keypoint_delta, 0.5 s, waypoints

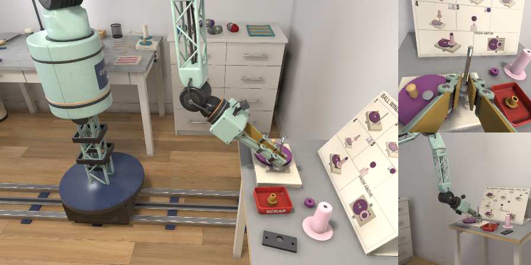R 257 599 707, 79 55 -25, -30 0 -95, 14. Camera 1457, 0 58 82, 100 0 0

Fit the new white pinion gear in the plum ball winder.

R501515500494502487503502514
